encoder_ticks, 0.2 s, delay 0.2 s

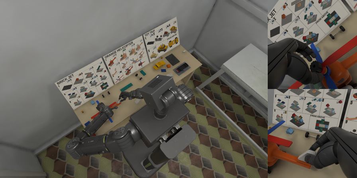R joints 5 25 -44 109 13 -43 64, 419 12 114, 0 64 -77, 100 1 0, 0, tips 13 30 104, 14 46 106, 6 38 52, -9 36 47, -18 35 43. L joints 45 55 -85 127 11 -73 83, 420 172 149, 3 1 -100, -100 -1 -3, 37, tips 13 -14 104, 20 -64 105, 5 -64 105, -8 -34 55, -18 -33 50. Torso joints 869. Base. Camera -81 292 1404, 35 -30 -89, -61 -79 2
2105,2330,1544,3291,2198,1562,2779,0,13,30,104,14,46,106,6,38,52,-9,36,47,-18,35,43,2565,2678,1084,3488,2175,1217,2998,37,13,-14,104,20,-64,105,5,-64,105,-8,-34,55,-18,-33,50,869,0,0,2048

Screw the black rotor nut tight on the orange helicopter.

2105,2331,1544,3291,2198,1562,2778,0,13,41,100,15,35,101,6,38,52,-9,36,47,-18,35,42,2565,2677,1084,3487,2175,1218,2997,25,13,-20,105,20,-58,105,5,-56,105,-8,-34,55,-18,-33,49,869,0,0,2048
